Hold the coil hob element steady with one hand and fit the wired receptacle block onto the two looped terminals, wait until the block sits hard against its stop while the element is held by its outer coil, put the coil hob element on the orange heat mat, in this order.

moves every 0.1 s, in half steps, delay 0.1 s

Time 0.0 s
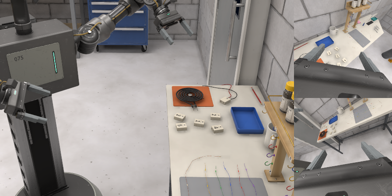C532 R412665501583550523508530405110e306654454 L534642594556557440425504434110e488625691

hold
L504504503500498500500
L509510506500496500496
L519522509500492502500
L530534516499488504496
L544550524501484506500
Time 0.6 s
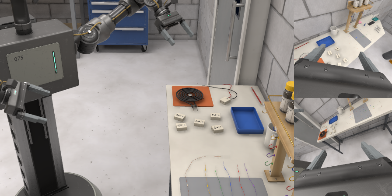C532 R412665501583550523508530405110e306654454 L535643595557557441426504433106e488626691

L557564533501478506495
L566576538501474506500
L572584541501470508494
L575588544501468508500
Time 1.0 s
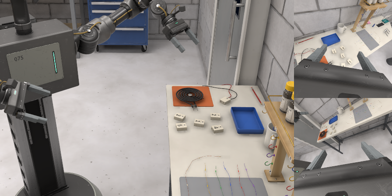C532 R412665501583550523508530405110e306654454 L546656600562560449436501423097e490631692

L577588545501468508495
L576588542501466508500
L572586540501466508496
L565584534501464508500
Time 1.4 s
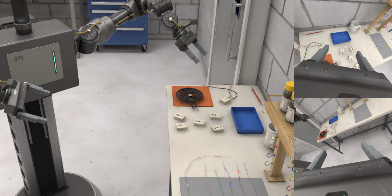C532 R412665501583550523508530405110e306654454 L561673608567564463453498412086e492634690

L560580529501464508496
L553578522500462510500
L548572515500460510496
L545570512500458510500
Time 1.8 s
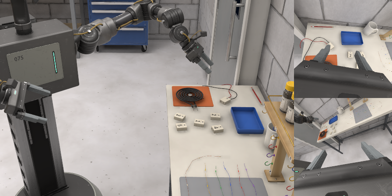C532 R412665501583550523508530405110e306654454 L572687614570568477472496404078e500639684

L543566510500458510496
L541568509502458513500
L539568507500458512496
L537570507500458510500
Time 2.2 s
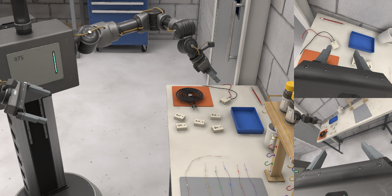C532 R412665501583550523508530405110e306654454 L582702616567574499503495400070e510649672

L535568508500458510500e538548426
L531562508502462511497e534526427
L531556506502464511500e530518426
L528550505501466508500e524516433
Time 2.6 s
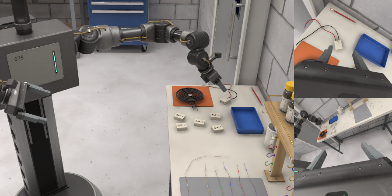C532 R412665501583550523508530405110e307654454 L589715618559579516530497405063e517659658

L522544504501472506500e517520438
L518532503501478504497
L512522502501486504500
L506512501500492502500
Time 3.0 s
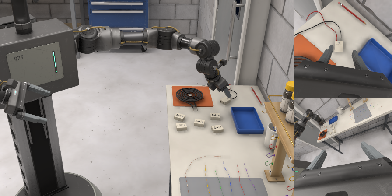C532 R412665501583550523508530405110e306654454 L593724618551582528548500412060e521662646

hold
hold
hold
hold
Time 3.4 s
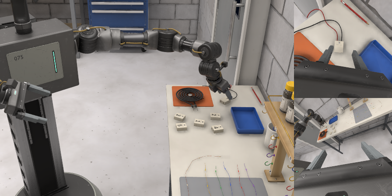C532 R412665501583550523508530405110e306654454 L594725618549582529551500414060e521663643

L492494499500500498497e501488508
L484494501500500498494e500478512
L479500506e497484516
L482512511e497492518
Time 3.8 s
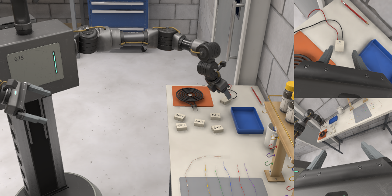C532 R412665501583550523508530405110e306655454 L593725618550581529551500414060e521661645

L496528511e497506508
L510540512
L516542511
L513538508
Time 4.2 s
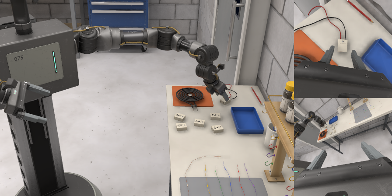C532 R412665501583550523508530405110e306654454 L592731621550582530551500414054e521662646

L509528506498500500500
L505524505
L504516503
L502510500500500500500
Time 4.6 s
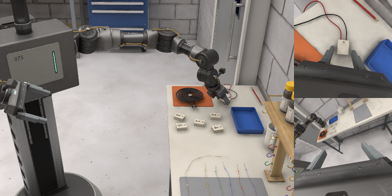C532 R412665501583550523508530405110e306654454 L594736622550582529551499414054e521664646

hold
hold
hold
L500498500500500500476
hold
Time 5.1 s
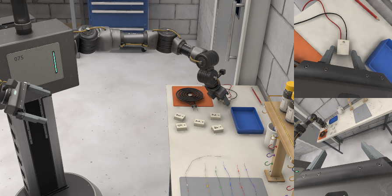C532 R412665501583550523508530405110e306654454 L594737622550582529551500414054e521664646

hold
hold
hold
hold
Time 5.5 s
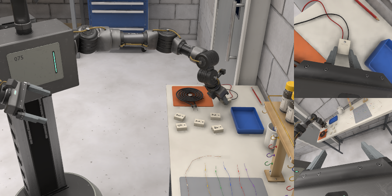C532 R412665501583550523508530405110e306654454 L594737622550582529551500414035e521664646

L500500500500500500490
L500500500500500500490
L500500500500500500490
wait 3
L498496500
L498490500
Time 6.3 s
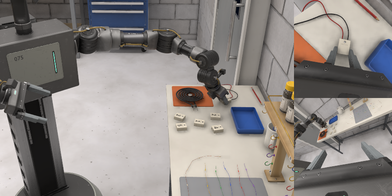C532 R412665501583550523508530405110e306654454 L594737622550582529551500414035e521664646

L496476497
L494458497
L495452495
L497458495
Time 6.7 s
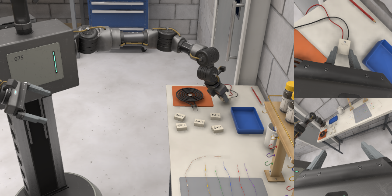C532 R412665501583550523508530405110e306654454 L594732621550582529551499414035e521663646

L496474497
L498488500
hold
hold
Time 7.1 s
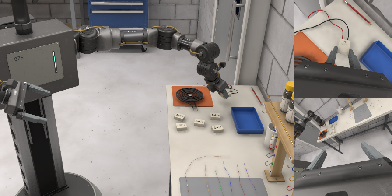C532 R412665501583550523508530405110e306654454 L593727621550582529551500414035e521661647

hold
L495494495500504500500
L490488490498510500500
L479480482498518500500
L468472476496526497500
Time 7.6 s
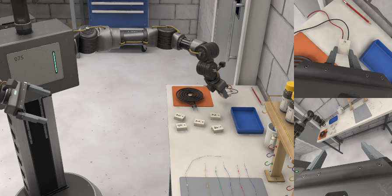C532 R412665501583550523508530405110e306654454 L592726620550582528549499413035e520661648

L459466468496534497500
L453460465494538499500
L450460462494540499500
L448458460494542499500
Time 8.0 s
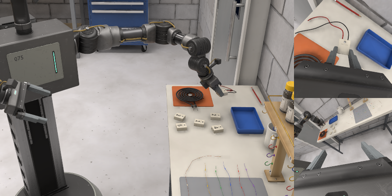C532 R412665501583550523508530405110e306654454 L585720615556582515530497405035e518657657

L448458460496542499500
R504496501500498500496 L448456460494542499500
R517490505498492500500 L448458460494540497500
R535484510496486499492 L446458460494540499500
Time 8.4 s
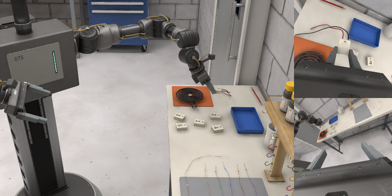C532 R412665501583550524509530405107e307654454 L575712607558581496502493400035e513654666

R558474517494476499500 L447458458494542499500
R575466522492470497493 L449458458494542499500
R583464525492466497500 L448458460494542497500
R579470526492466497496 L446458462494542499500
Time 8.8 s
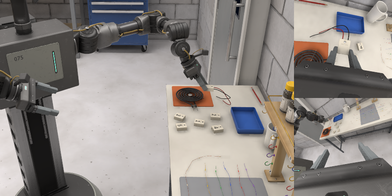C532 R422660504580550534523527406092e319653453 L564704599556580477475490404035e509650673

R567484524494470499500 L444458461494542499500
R555498524494476499500 L442460461494542499500e486498520
R542512526494482499500 L440466459494542497500
R536520525496484497495 L440476459494542497500
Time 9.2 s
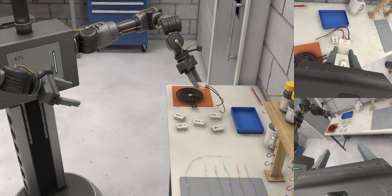C532 R436657509571551547542523412088e336651454 L554696592548578460450487414035e506649678

R532524524496484497500 L438488460494542499500
R532526524496484497500 L436496462494542499500
R532526526496484497500 L434502462494542499500
R532526526496486499495 L434504462494542499500
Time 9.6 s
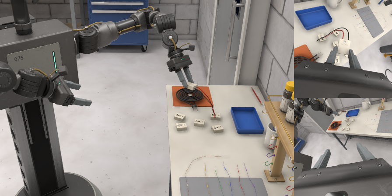C532 R443661514566552554552520417083e345653456 L542693585536576446428486432035e503648681

R532524524496486499500 L434504462494542499500
R532524524496486499500 L433504464494542499500
R532524524496484499500 L433504466494542499500
R530526524496484499496 L433504466494542499500
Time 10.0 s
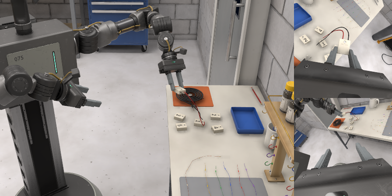C532 R448666518562553558559518421078e353654458 L530694578522573436413485452035e502648683

R530526524496484497500 L433504466494542497500
R530526524498486498497 L433504466494540497500
R532526524496486499500 L431504465494542499500
R532526524496486499500 L431504465494542499500
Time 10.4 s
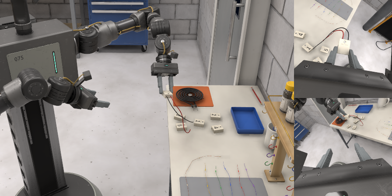C532 R455671523555554564568515428070e361655461 L517695572505571430403485479035e503648681

R532526524496484499500 L433504465494542499500
R532526524496484499496 L433504467494540497500
R532524524496484499500 L433504467494542497500
R532524524496486497497 L430504469494542499500
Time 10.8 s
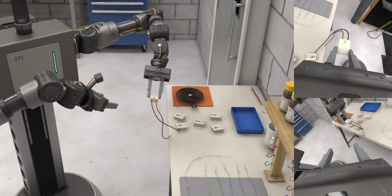C532 R462677528548555568576513436067e370655466 L502696564483568429401486510035e507650676

R530524524496486497500 L432504469494542499500
R530526524496486499500 L434504470494540499500
R530526526496486499500 L446504474496534497500
R529528530498488500500 L453502479496528499500
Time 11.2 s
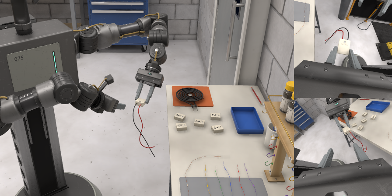C532 R468681533541556572582511444064e378653471 L489697558465566433408489537035e512653668

R526530535498492500500 L470502488498518500500
R524530537 L483500495498510500500
R520530538 L492500499
R516526533 L496498499500502500500
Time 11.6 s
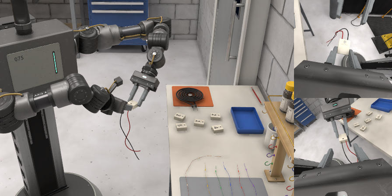C532 R474687539537557573585510449064e386654477 L483697556456565438414490550035e515655662

R512520525
R507512516
hold
hold
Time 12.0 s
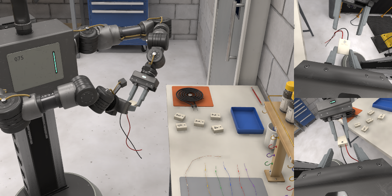C532 R476691544537557573585510449064e389657480 L482697556455565438415490551035e516655661

hold
L500500500
hold
hold
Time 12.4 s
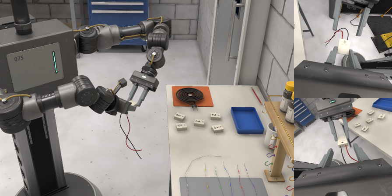C532 R476692545537557573585510449064e389657480 L482697556456565438415490551035e516655661

hold
hold
hold
hold
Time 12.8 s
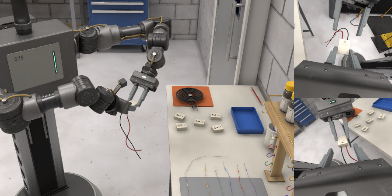C532 R476692545537557573585510449064e389657480 L482697556456565438415490551035e516655661

hold
hold
hold
R503506509500500500494
R507512518500500498487
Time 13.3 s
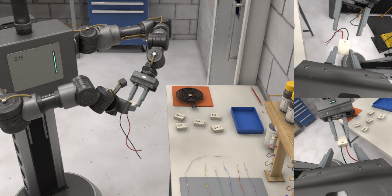C532 R476692545537557573585510449064e389657480 L482697556456565438415490551035e516655661

R511518526
R515520531
R515518527500500500500
R512516523
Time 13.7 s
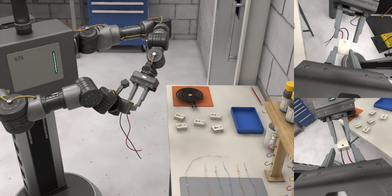C532 R479695550537557573585510449051e391659483 L482697556456565438415490551035e516655661

R506510513
R503506509
hold
hold
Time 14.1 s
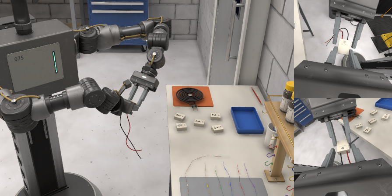C532 R480697552537557573585510449051e393660485 L482697556456565438415490551035e516655661

hold
R500500500500500500466
hold
hold
hold
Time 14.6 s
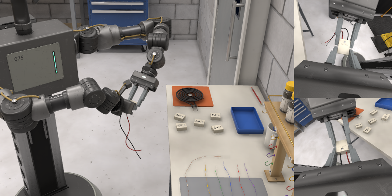C532 R480697552537557573585510449035e393660485 L482697556455565439415490551035e516655661

hold
hold
hold
hold
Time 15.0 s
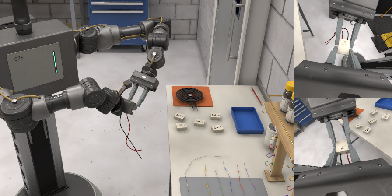C532 R480697553537557573585510449035e393660485 L482697556455565439415490551035e516655661

hold
hold
hold
hold
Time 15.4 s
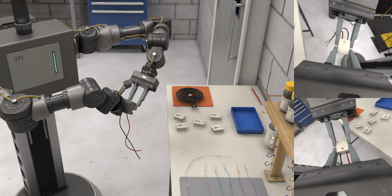C532 R480697553537557573585510449035e393660485 L482697556455565439415490551035e516655661

hold
hold
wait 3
L500500500500500500519
L500498500
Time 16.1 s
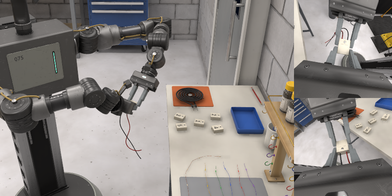C532 R480697553537557573585510449035e393660485 L482697556455565439415490551035e516655661

L502496502500500500521
L506490509
L511482518
L519474528500498502500
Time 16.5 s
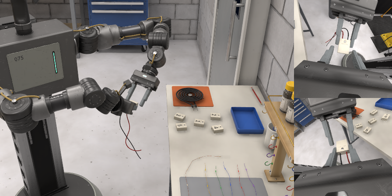C532 R480697553537557573585510449035e393660485 L483696557455565439415490551056e515655662

L528468538497494504500
L538472546496488509500
L542478548497484516503
L550488552496478524500e453488569
